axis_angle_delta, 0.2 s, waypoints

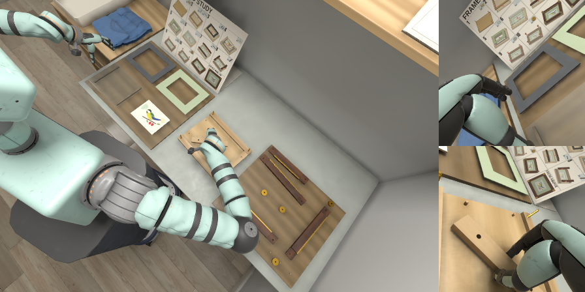R 390 -272 32, 0 0 -100, 91 41 0, 10, tips 13 23 105, 13 55 105, 5 37 56. L 447 284 160, 0 -1 -100, -99 17 0, 81, tips 13 10 103, 18 -89 104, 3 -89 105. Base. Camera 82 -412 871, 35 10 -93, 49 -87 8

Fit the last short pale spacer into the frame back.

right position: 0.2 0.4 1.1; rotation: 0.01 0.03 1.00 2.3; gripper: 0.0; thumb: 0.1 1.2 -0.3; index: 0.2 -1.2 -0.3; middle: 0.0 0.0 -0.1
left position: 0.0 0.0 0.0
base: 0.0 0.0 0.0
